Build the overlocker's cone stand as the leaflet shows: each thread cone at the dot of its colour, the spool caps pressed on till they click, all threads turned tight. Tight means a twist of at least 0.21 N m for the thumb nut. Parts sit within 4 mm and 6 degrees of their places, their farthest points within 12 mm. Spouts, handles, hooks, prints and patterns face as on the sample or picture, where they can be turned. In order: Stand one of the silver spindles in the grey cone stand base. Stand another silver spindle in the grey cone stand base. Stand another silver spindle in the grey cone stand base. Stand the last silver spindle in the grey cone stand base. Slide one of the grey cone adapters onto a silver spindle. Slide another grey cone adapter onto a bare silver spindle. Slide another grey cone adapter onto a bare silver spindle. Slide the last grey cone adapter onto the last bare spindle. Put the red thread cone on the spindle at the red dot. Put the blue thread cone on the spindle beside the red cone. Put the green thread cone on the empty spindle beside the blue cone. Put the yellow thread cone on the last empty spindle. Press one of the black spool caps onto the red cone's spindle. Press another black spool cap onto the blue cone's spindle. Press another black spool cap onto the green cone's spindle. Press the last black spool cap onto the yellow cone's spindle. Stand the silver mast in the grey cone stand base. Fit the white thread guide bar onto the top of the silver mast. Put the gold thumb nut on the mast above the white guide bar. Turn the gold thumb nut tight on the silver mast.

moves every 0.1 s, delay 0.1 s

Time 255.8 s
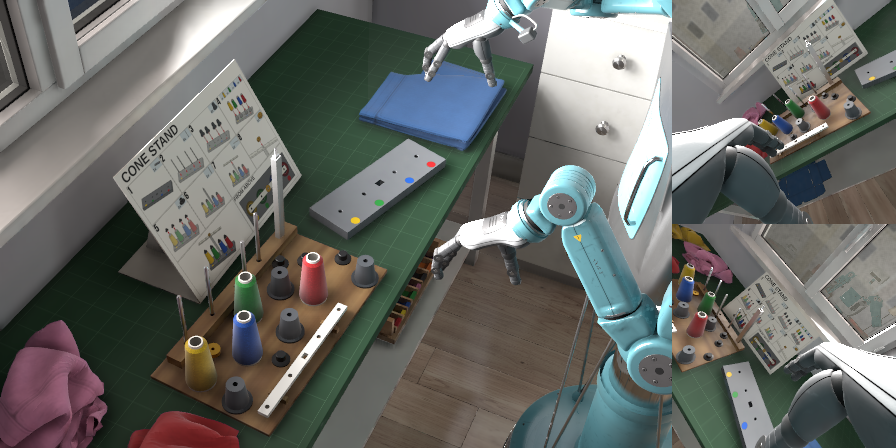C543 R564737602500600500402500519096t515488623i521606624m504606625e632719647 L562756496500600500598500481096t515512623i521394624m504394625e625758457

hold
B501502499
B503509495
B505518489
B508527484
B511535479
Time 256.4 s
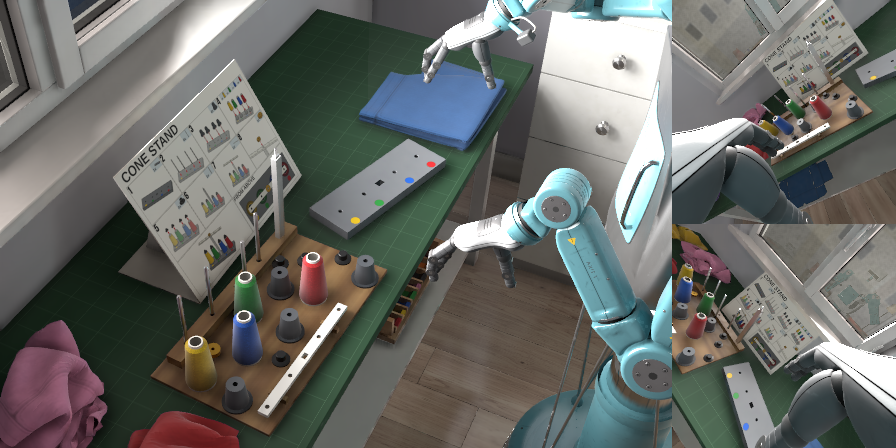C543 R563737599500600500402500522096t515488623i521606624m504606625e633719644 L559756493500600500598500479096t515512623i521394624m504394625e622758455

B514543475
B516549471
B518554468
B519559465
B520563462
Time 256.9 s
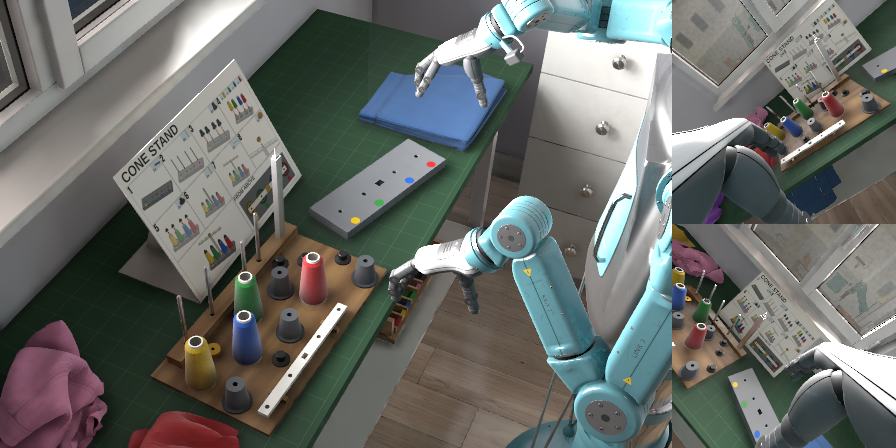C543 R558737586500600500405500532096t515488623i521606624m504606625e632719624 L542756481500600500595500468096t515512623i521394624m504394625e603758437

B521565461
B522565461
B522565461
B522564462
B521561463
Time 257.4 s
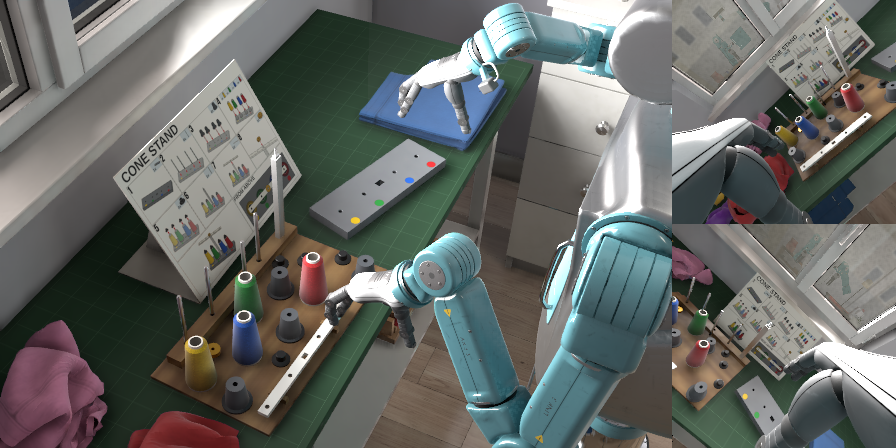C543 R548737568500600500411500545096t515488623i521606624m504606625e627719596 L517756467500600500589500455096t515512623i521394624m504394625e571758415

B519557466
B517552469
B515546472
B512540476
B510532481
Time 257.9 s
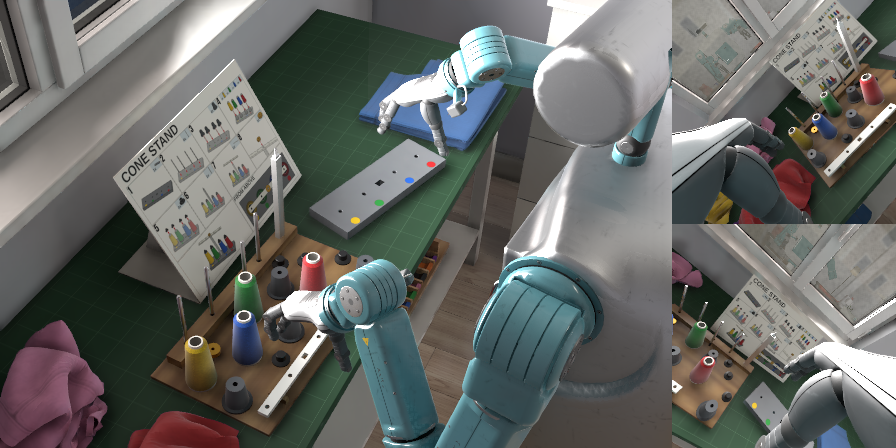C543 R538737555500600500417500556096t515488623i521606624m504606625e620719572 L495756458500600500583500444096t515512623i521394624m504394625e542758400

B507524486
B505515491
hold
hold
hold
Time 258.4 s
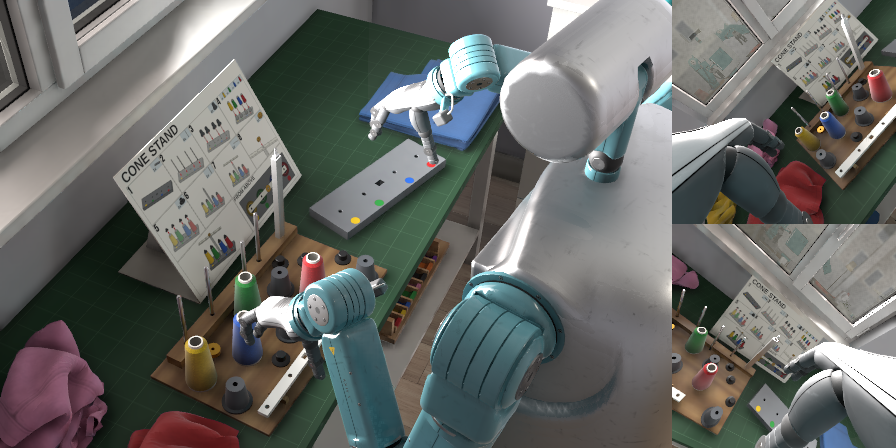C543 R535737551500600500419500559096t515488623i521606624m504606625e616719564 L488756456500600500581500441096t515512623i521394624m504394625e530758395

hold
hold
hold
hold
hold
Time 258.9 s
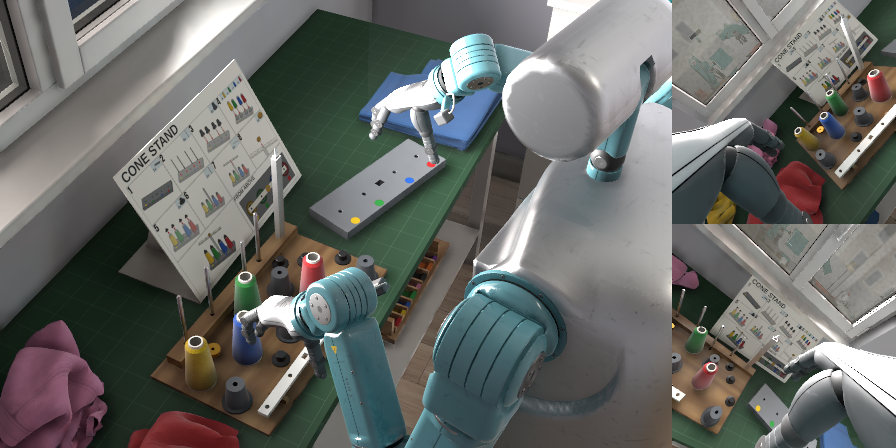C543 R535737552500600500419500559096t515488623i521606624m504606625e616719564 L489756456500600500581500441096t515512623i521394624m504394625e530758395

hold
Ri501500500m501500500
Ri502500500
Rm502500500
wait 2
Ri501500500
hold
R499500500t500502501i500495501m500498500 L499500500
R490502501500499500500t500507501i500489501m500492500 L493496497501501501500e490497493
R478505502500498500500t500512501i500486501m500488500 L484491492502502502500e479494486
R462509504500496500500t500513501i500488500m500488500 L472484486503504503500e474491483
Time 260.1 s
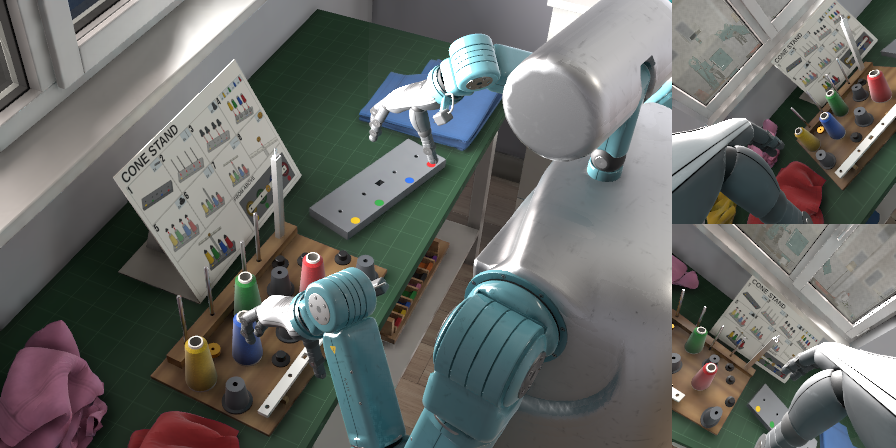C543 R534737552500600500419500558096t515490624i524600625m506604625e615719564 L488756456499600500581501441096t515512623i521394624m504394625e529758394

R450511505500493500500i500489500m500488500 L463479482504505503500
R444513506500492500500t500505499i500489500m500488500 L458476480505506504500
R443514506500492501500t500503498i500489500m500488500 L457476480505506504500
R442514506501492501500t500508499i500489500m500488500 L457475479505506505500
R442514506501491501500t500510500i500488500m500488500 L457475479505506505500
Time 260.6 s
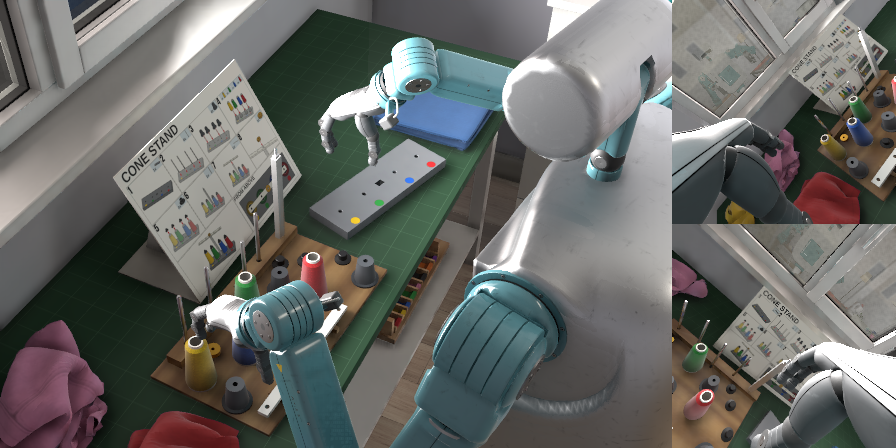C543 R509743554501600499413501549063t515504625i524581626m506584625e596721559 L469745448494600508575510434096t515512623i521394624m504394625e516753387

R442513506500492501500t500511500i500488500m500488500 L457476479505506505500
R445513506500492501500t500511500i500494500m500488500 L457476479505506504500
R455510505t500511500i500494500m500495500 L457476479505506504500
R469507503501497501500t500511500m500495500 L456475479506506505500
R483504502i500499500m500499500 L457475479506506505500e478482497
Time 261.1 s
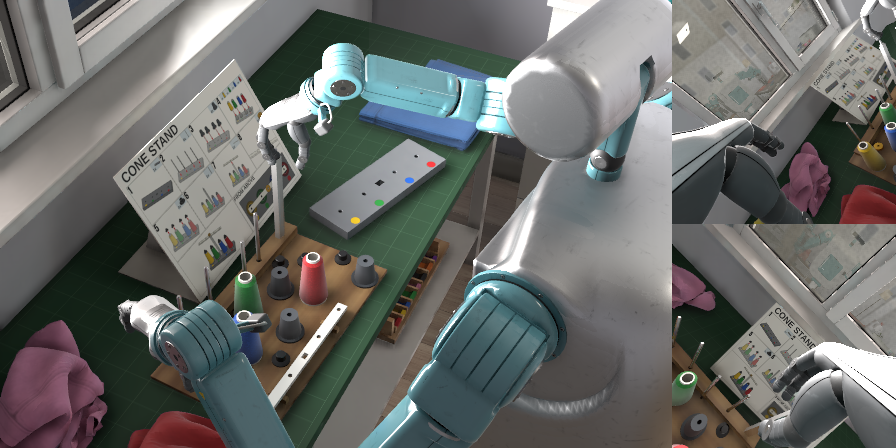C543 R482750557501600499407501537032t515520624i524567626m506567625e575717550 L447733437488598518566521428096t515512623i521394624m504394625e504744381

R494501501t501509498i499494498m500492498 L457476480505505505500
Rt500501500i500499500m500499500 L458476480505505505500
Rt500504499i500498499m500498499 L460477480504505504500
Rt501518495i499493498m500493497 L468482484504504503500
Rt499500500i500501500m500501500 L478488490503503503500
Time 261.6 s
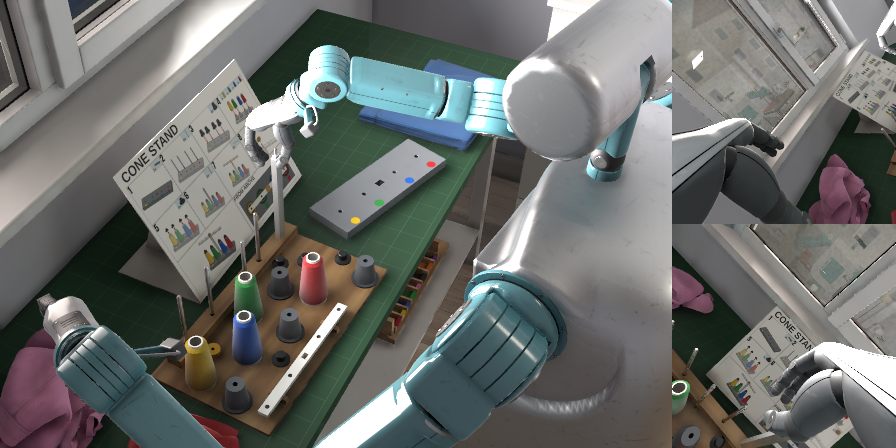C543 R477750558500600500407500536019t516528624i523562625m506563625e571716548 L424720427483594529556533424096t515512623i521394624m504394625e492733379

Rt500508498i500497499m500496499 L488494495
Rt499491503i501506502m500505502
Ri501504501
hold
hold
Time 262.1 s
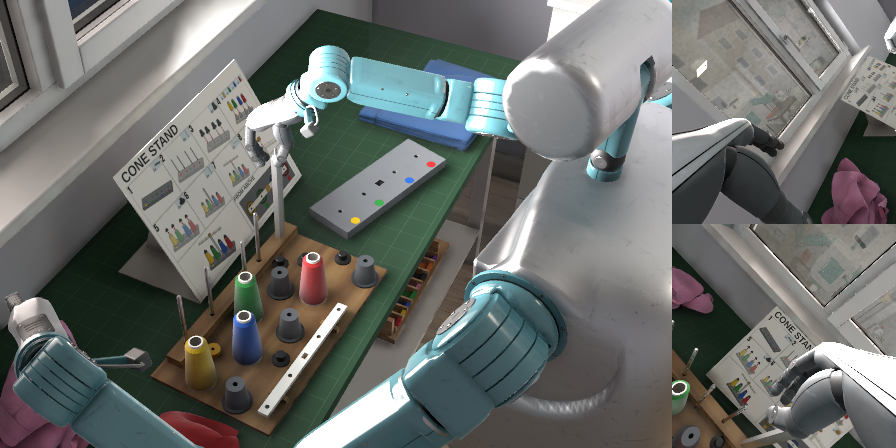C543 R477750558500600500407500536015t515532624i524563625m506562625e571716548 L418716424481593532553537423096t515512623i521394624m504394625e488729379

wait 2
L500501500
R500499500e500501503 L500503500e500502497
Re500503504 L500506500e500505495
Re499506504 L500509500e500507494
R499499500e498507504 L500511500e500509494
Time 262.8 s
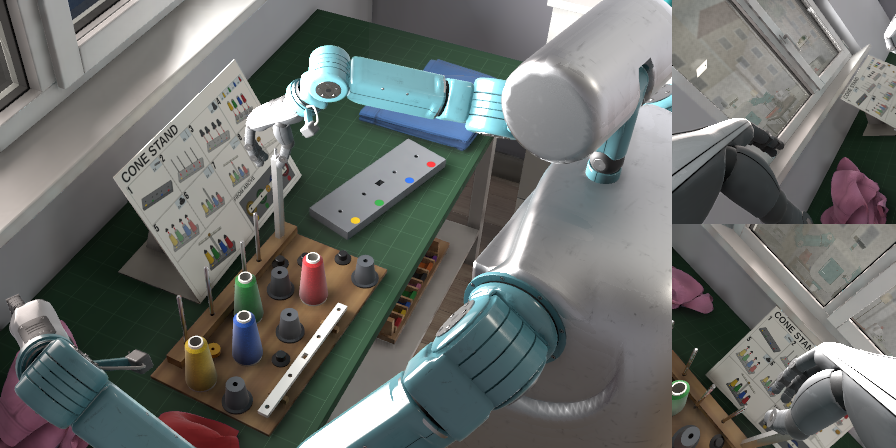C543 R478750558500600500407500536019t515530625i524564625m506563625e571716549 L418718424481593531553537423096t515512623i521394624m504394625e488730378

Re498509505 L500513500e499512494
Re498510505 L500516500e499514494
Re497512506 L500518500e499515494
Re497512506 L500519500e499517494
R500499500e496514506 L500520500e498519495
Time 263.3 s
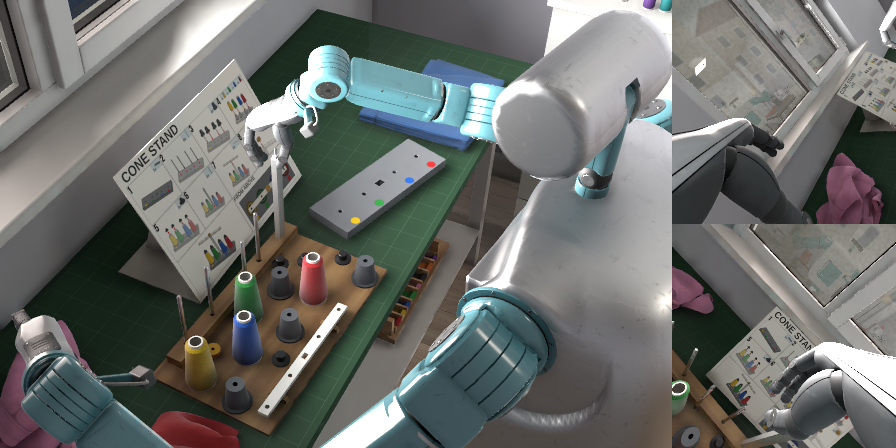C543 R477750558500600500407500536019t515530625i524564625m506563625e570721551 L418725424481593531553536423096t515512623i521394624m504394625e488737375

Re495514507 L499521501e498520495
Re495515507 L500522500e498521495
R500499500e494514507 L500523500e499522495
Re494514506 L500523500e499522495
Re494514506 L500523500500500499500e499521495
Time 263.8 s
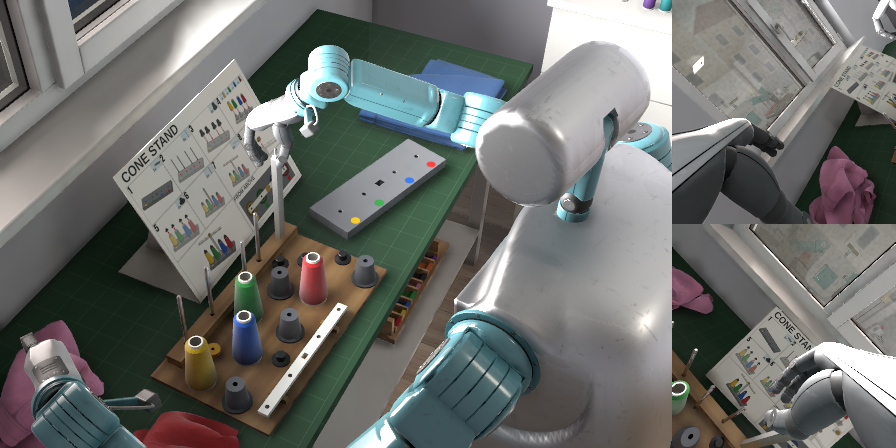C543 R477750558500600500407500536019t515530625i524564625m506563625e567729555 L418737424481593531553536423096t515512623i521394624m504394625e488748372

Re493514506 L500523500e499521495
Re493513506 L500522500e499521496
R500500500e493513506 L500521500e499521496
Re493513506 L500520500e498520495
Re493512505 L500518500e499518495
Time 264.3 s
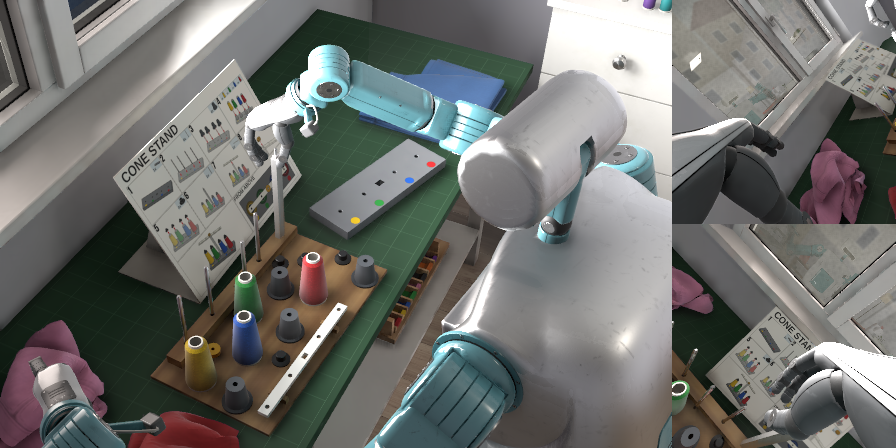C543 R477750558500600500407500536019t515530625i524564625m506563625e564736558 L418749424482593531553536423096t515512623i521394624m504394625e487759370

Re494510504 L500516500e499516496
Re495508504 L500514499e500513496
R500501500e496507503 L501512500e500511496
Re497506503 L500510500e500508496
L500507500500500501500e501506496
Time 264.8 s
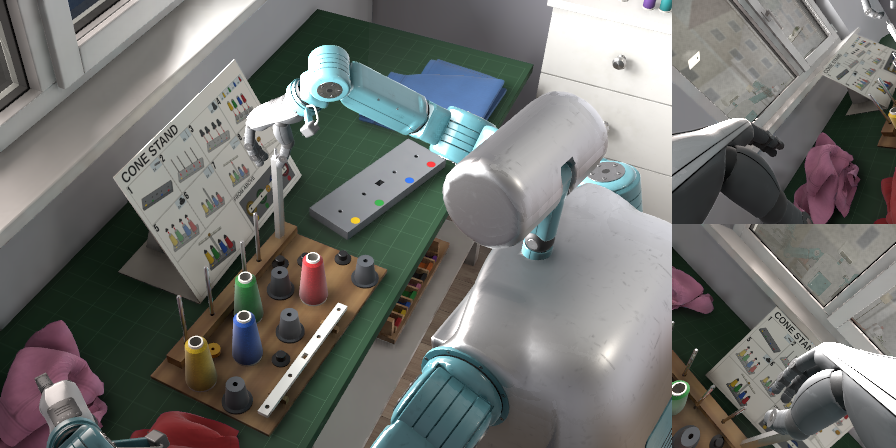C543 R477750558500600500407500536019t515530625i524564625m506563625e561740560 L418757424482593531553536423096t515512623i521394624m504394625e487767367

L500505499e501503496
Le501500497
hold
hold
R500502500
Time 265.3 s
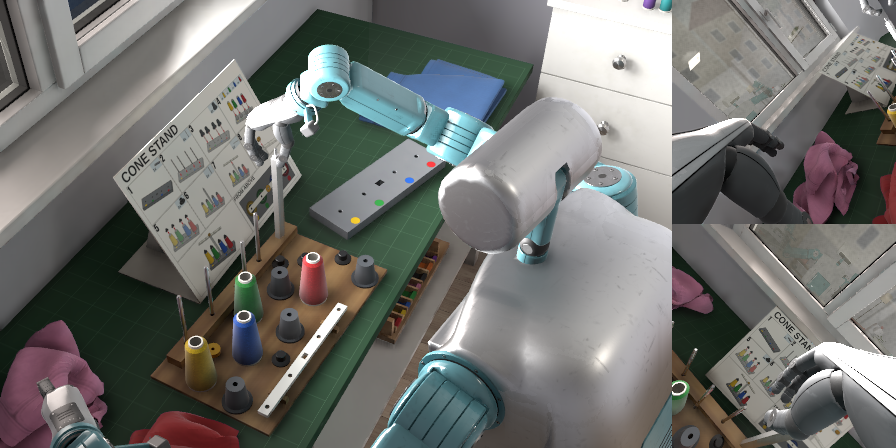C543 R477750558500600500407500536019t515530625i524564625m506563625e560741561 L418758424481593531553537423096t515512623i521394624m504394625e487768366

hold
hold
Re502497503
Re507488508
R499500500e511480512
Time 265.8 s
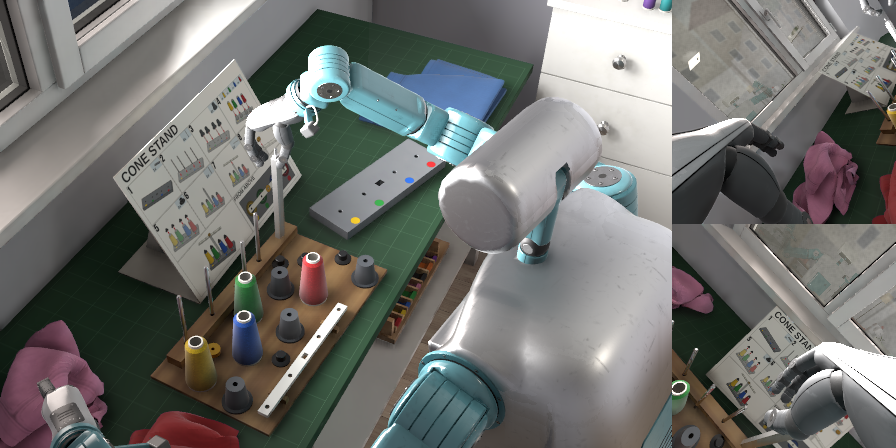C543 R477750558500600500407500536019t515530625i524564625m506563625e560741561 L418759424481593531553536423096t515512623i521394624m504394625e487768366

Re511476512
Re512476511
Re512475510
Re511474508
Re510474506
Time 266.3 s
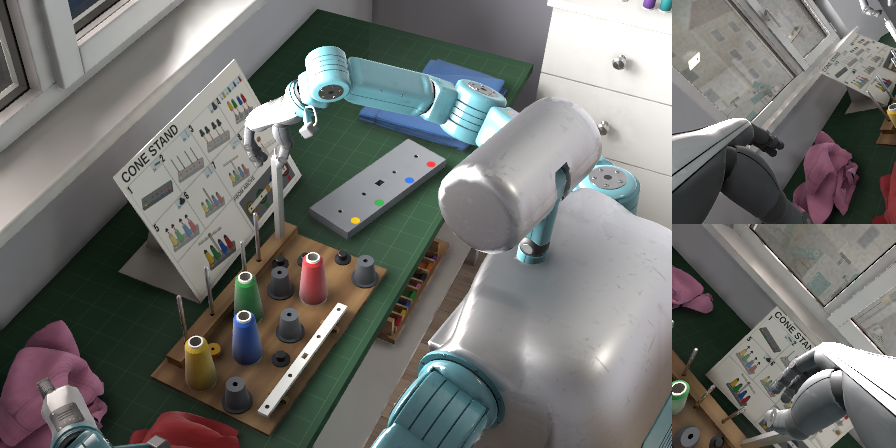C543 R477750558500600500407500536019t515530625i524564625m506563625e565729567 L418759424481593531553536423096t515512623i521394624m504394625e487768366

Re507477503
R501500500
hold
hold
hold
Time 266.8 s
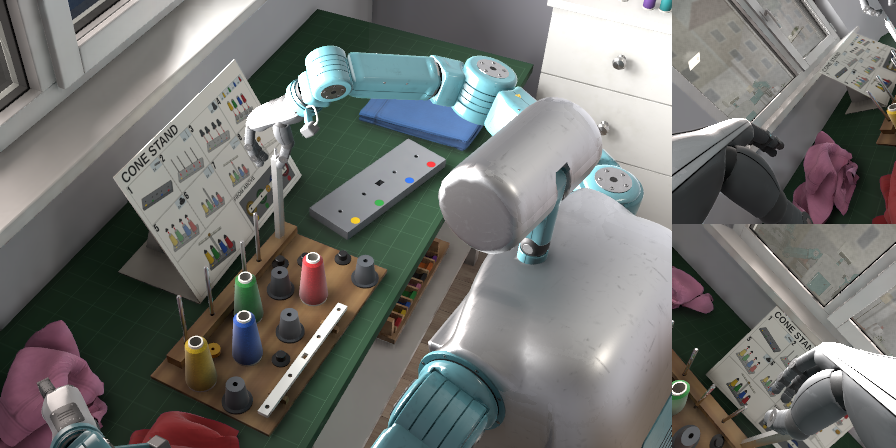C543 R478750558500600500407500536019t515530625i524564625m506563625e568721568 L418759424481593531553536423096t515512623i521394624m504394625e487768366

hold
R496509501500498502500
R493520503501496504500
R490535505502494506500
R489544506503492509500e510526506
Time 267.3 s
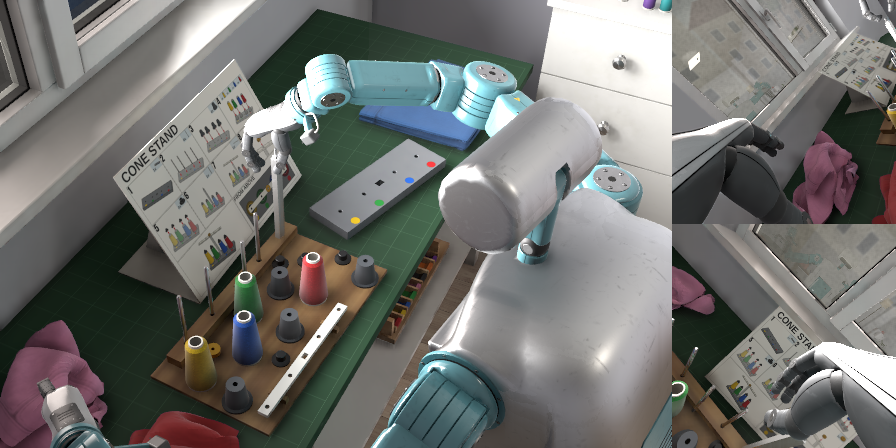C543 R475756559497600501406496533019t515530625i524564625m506563625e569724569 L418759424481593531553536423096t515512623i521394624m504394625e487768366

R488549506503491510500
R489548506502492510500
R491538504501494507500
R494526503501496504500
R497512501
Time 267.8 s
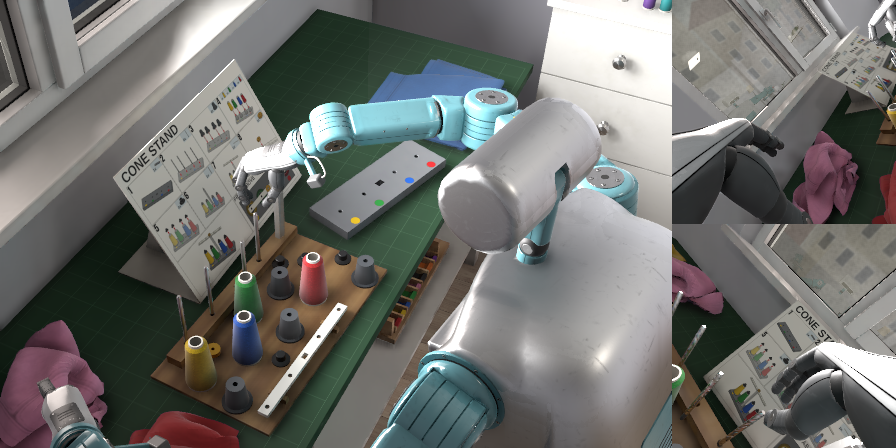C543 R469778562482598503404482520019t515530625i524564625m506563625e573738570 L418759424481593531553536423096t515512623i521394624m504394625e487768366

R499505500 L500500500
hold
hold
hold
R502508500
R503516500t500504500i500497500m500498500
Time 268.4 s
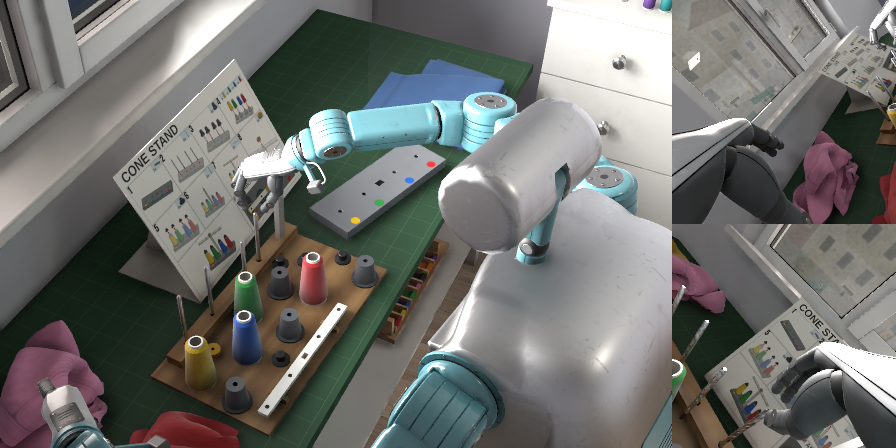C543 R469780562481598503404481519019t515530625i524564625m506563625e573740570 L418759424481593531553536423096t515512623i521394624m504394625e487768366

R503519500t500506500i500495500m500496500
R501516500t500506500i500495500m500496500
R500509500t500506500i500495500m500495500
R500504500t500505500i500495500m500495500
Rt500505500i500495500m500495500
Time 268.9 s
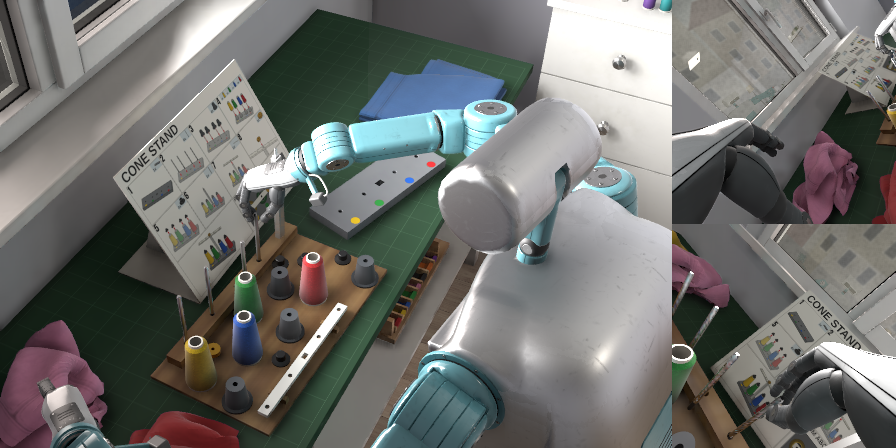C543 R470787562481598503404481519008t515536625i524559625m506559625e574743570 L418759424481593531553536423096t515512623i521394624m504394625e487768366

Rt500505500i500494500m500495500
Rt500505500i500495500m500495500
Rt500503499i499498499m500499499
Rt500505498
Ri499499499m500500499
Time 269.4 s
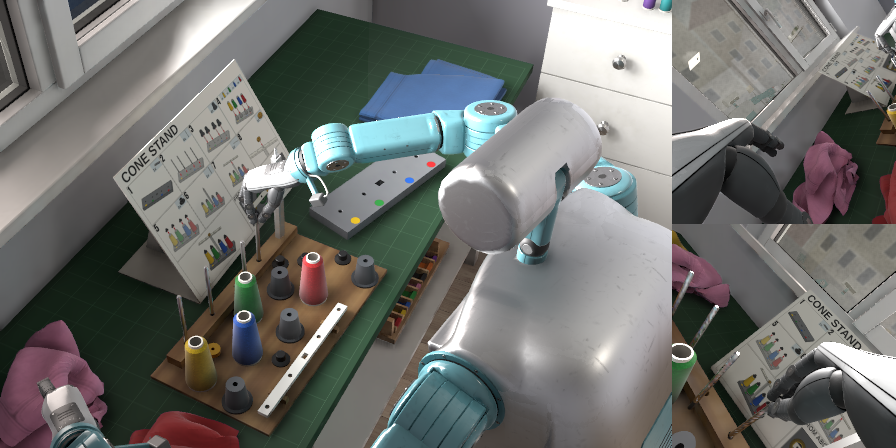C543 R470787562481598503404481519000t515540625i525553626m506554626e574744570 L418759424481593531553536423096t515512623i521394624m504394625e487768366

Rt500506498i499497499m500497499
hold
hold
hold
R500498500
R500496500
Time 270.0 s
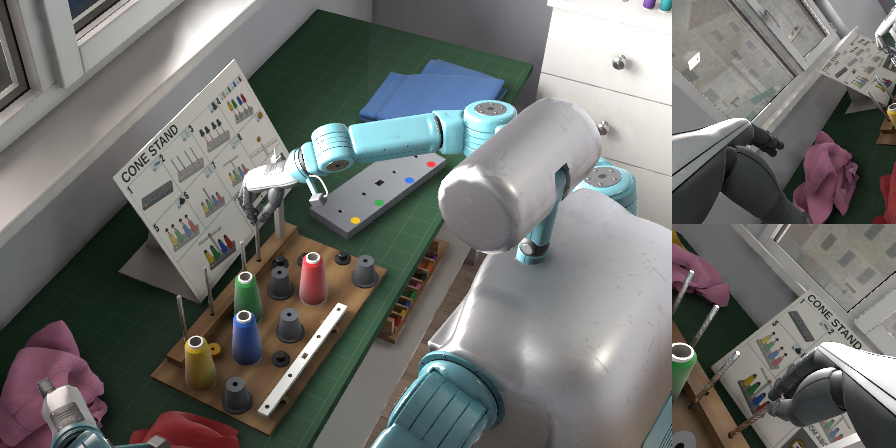C543 R470787562481598503404481519000t515541624i524554626m506554625e574744570 L418759424481593531553536423096t515512623i521394624m504394625e487768366

R500489500
R500483499e500489502
R500479499e500487502
R500481500e500489502
R500488500
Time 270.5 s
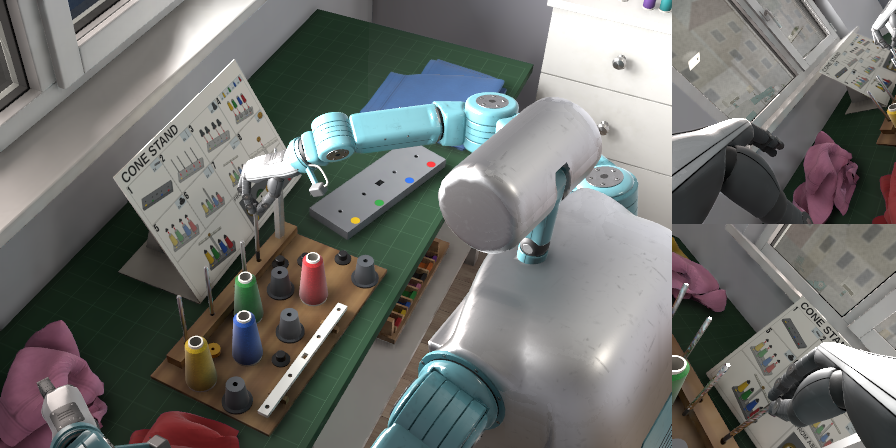C543 R470780562481598504404481519000t515541624i524554626m506554625e574740570 L418758424481593531553536423096t515512623i521394624m504394625e487768366

hold
hold
hold
R505491501
R513483503500501500500
